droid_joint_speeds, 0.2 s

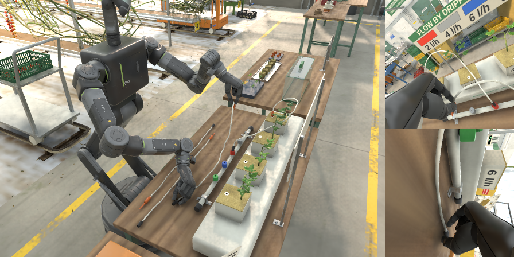R joints 60 31 -93 81 14 -100 59, 502 -316 14, -20 -74 -64, 97 -26 -1, 10, tips 14 29 125, 15 65 126, 6 44 74, -10 41 66, -21 39 60. L joints 56 12 -32 100 11 -109 45, 559 121 271, 10 -3 -99, -97 -24 -9, 0, tips 15 -39 125, 16 -56 126, 7 -44 68, -10 -41 60, -22 -40 55. Torso joints 336. Base. Camera 953 -1012 917, -40 73 -56, 88 47 -1

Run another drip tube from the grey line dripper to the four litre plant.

[-0.02, -0.02, 0.00, -0.04, -0.01, 0.02, 0.01, 0.90, 0.000, 0.000, 0.000, 0.000, 0.000, 0.000, 0.000, 0.000, 0.000, 0.000, 0.000, 0.000, 0.000, 0.000, 0.000, 0.00, 0.00, 0.00, -0.01, 0.00, 0.00, 0.00, 1.00, 0.000, 0.000, 0.000, 0.000, 0.000, 0.000, 0.000, 0.000, 0.000, 0.000, 0.000, 0.000, 0.000, 0.000, 0.000, 0.000, 0.000, 0.000, 0.00]
